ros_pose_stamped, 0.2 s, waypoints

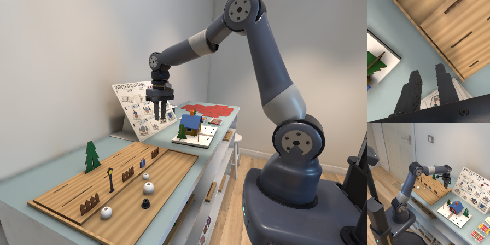R 535 -159 147, 1 0 -100, 51 86 0, 22. Base. Camera 244 523 356, 25 -92 -30, -96 -27 3
pose: {position: {x: 0.5347, y: -0.1594, z: 0.1474}, orientation: {x: 0.267, y: 0.964, z: 0.000, w: 0.006}}
gripper: {position: 0.0224}
base: {forward: 0.0000, left: 0.0000, turn_left: 0.000}

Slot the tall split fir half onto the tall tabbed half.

pose: {position: {x: 0.5536, y: -0.1268, z: 0.1508}, orientation: {x: 0.346, y: 0.938, z: 0.003, w: 0.006}}
base: {forward: 0.0002, left: 0.0001, turn_left: 0.000}
